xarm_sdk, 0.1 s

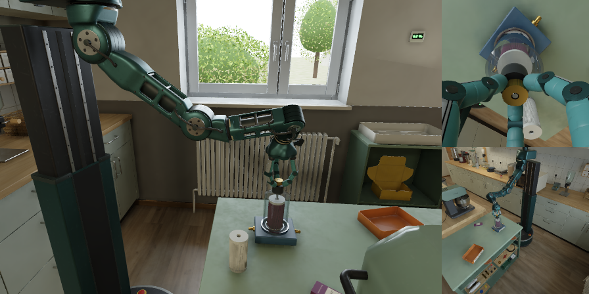R 558 211 217, 1 0 -100, 45 -89 1, 23, tips 0 -19 152, 17 10 152, -18 10 152. Base. Camera 680 -601 640, -35 87 -35, 93 38 0
arm.set_servo_cartesian([558.0, 210.9, 217.2, 179.6, -0.5, 27.0])
arm.set_gripper_position(131)
arm.move_thumb(0.0, -19.1, 151.8)
arm.move_index(16.9, 9.7, 152.1)
arm.move_middle(-17.7, 10.2, 152.0)
base.move(0.0, 0.0, 0.0)

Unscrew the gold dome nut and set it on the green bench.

arm.set_servo_cartesian([558.0, 211.0, 215.7, 180.2, -0.1, 46.1])
arm.set_gripper_position(45)
arm.move_thumb(0.0, -6.6, 146.3)
arm.move_index(1.2, -0.4, 143.5)
arm.move_middle(-2.2, 0.7, 143.5)
base.move(-0.2, 0.0, 0.0)
